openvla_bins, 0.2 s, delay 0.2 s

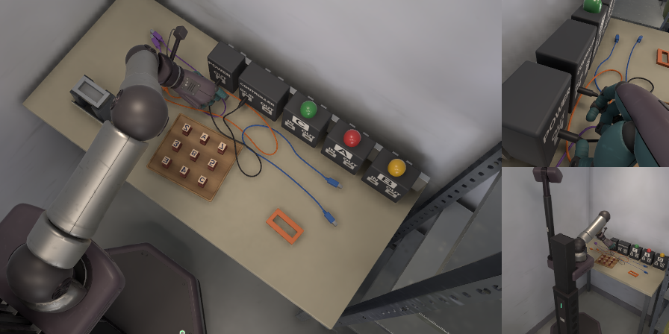R -95 -208 1522, 27 -9 96, 80 58 -17, 14, tips 17 26 106, 17 68 108, 6 43 74, -10 41 65, -21 39 59. Camera 1461, 0 -29 -96

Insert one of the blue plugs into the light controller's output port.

147 152 116 148 142 135 39 128 128 128 128 128 128 128 128 128 128 128 128 128 128 128
